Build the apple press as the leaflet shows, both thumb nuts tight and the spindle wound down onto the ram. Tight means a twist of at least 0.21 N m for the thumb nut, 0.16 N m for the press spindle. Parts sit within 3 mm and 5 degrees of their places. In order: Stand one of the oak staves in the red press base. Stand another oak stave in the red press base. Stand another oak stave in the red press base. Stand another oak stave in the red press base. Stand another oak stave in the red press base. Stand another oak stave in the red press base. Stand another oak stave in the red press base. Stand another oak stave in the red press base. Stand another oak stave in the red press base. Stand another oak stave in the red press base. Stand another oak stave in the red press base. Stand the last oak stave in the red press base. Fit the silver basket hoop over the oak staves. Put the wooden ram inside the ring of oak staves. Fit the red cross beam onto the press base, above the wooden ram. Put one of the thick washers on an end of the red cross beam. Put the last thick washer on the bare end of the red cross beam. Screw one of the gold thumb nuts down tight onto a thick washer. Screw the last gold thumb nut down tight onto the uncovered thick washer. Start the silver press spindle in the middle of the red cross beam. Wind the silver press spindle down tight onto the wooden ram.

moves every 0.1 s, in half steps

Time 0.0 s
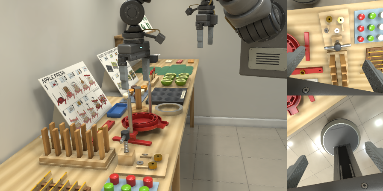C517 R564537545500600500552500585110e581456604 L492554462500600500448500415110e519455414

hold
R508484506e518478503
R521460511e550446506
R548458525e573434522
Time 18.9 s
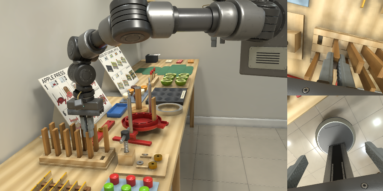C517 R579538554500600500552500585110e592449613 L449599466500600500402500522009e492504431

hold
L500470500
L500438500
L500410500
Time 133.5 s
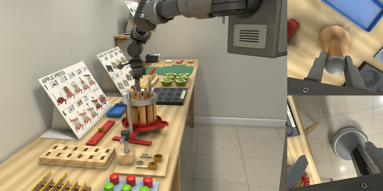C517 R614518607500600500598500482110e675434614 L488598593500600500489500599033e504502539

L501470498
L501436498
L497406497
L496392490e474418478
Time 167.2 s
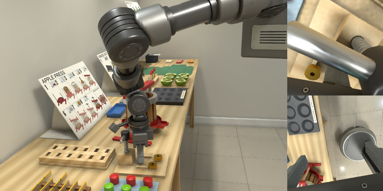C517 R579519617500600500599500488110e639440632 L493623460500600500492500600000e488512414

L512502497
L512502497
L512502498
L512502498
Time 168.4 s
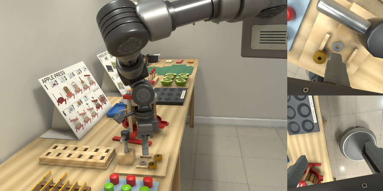C517 R579519617500600500599500488110e639440632 L497614459500600500492500600000e488506410

L497424501499536506500e496446490
L496458500500558511500
L495478502502570512500
L493484501503572512500
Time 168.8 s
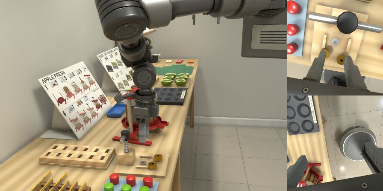C517 R579519617500600500599500488110e639440632 L496600459493600502529500596035e488498407

L495484502506572511500
L497484503508570512500
L498482504509572510500e519490456
L498490504509568508500
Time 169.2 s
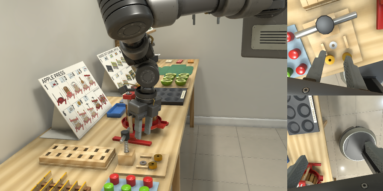C517 R579519617500600500599500488110e639440632 L495597460489599510567500574035e491497400

L498526504508554506500
L499568502507536503500
L500582500504520502500
L500570500
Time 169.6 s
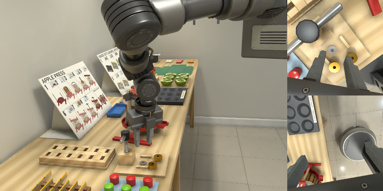C517 R579519617500600500599500488110e639440632 L495607460491598519589500545035e494503396

L500542500
hold
L502500501
hold
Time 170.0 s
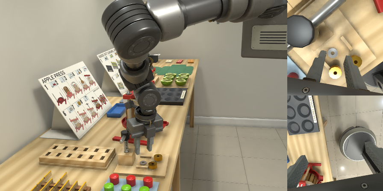C517 R579519617500600500599500488110e639440632 L495612460490598519589500545035e494507397

hold
L497500501500490500500
L495500502500478500500
L493500501500474500500e495500511
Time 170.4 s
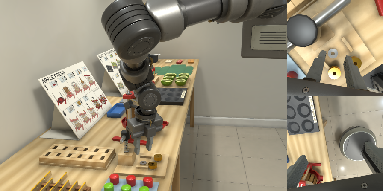C517 R579519617500600500599500488110e639440632 L494612461489598519586500551035e494507397

L493500501500476500500
hold
hold
hold
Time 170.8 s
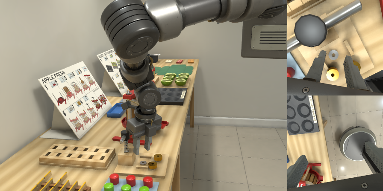C517 R579519617500600500599500488110e639440632 L493612461487598518580500560035e493507399

L501522498
L501542498
L501552498
L500544500
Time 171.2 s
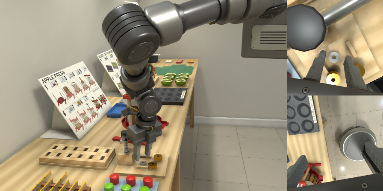C517 R579519617500600500599500488110e639440632 L493619461487598517580500560035e493511400

L500528500
hold
L500500500499498502500
L500500500499498502465
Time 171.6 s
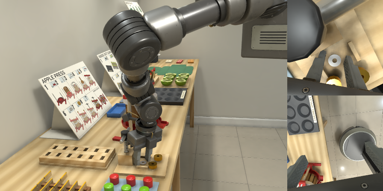C517 R579519617500600500599500488110e639440632 L493623461487598517580500561035e493513401

L500500500500500500500
hold
hold
hold
hold
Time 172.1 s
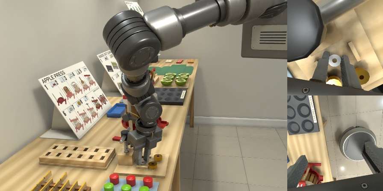C517 R579519617500600500599500488110e639440632 L493623461487598517580500561023e493514401

hold
hold
L500470500
L501436503e495458491
L502408512e491442490
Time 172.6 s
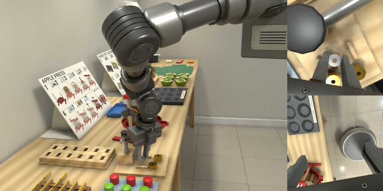C517 R579519617500600500599500488110e639440632 L493617461487598518580500561023e493510400

L503396519e489438500
L503392529e485436515
L505394539
L507400551
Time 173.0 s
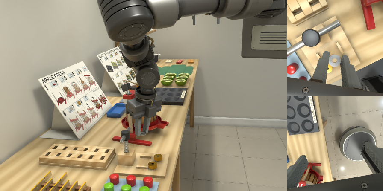C517 R579519617500600500599500488110e639440632 L494598465486597518580500561023e490497401

L506404561
L506410572
L508418577
L511424585e480434592
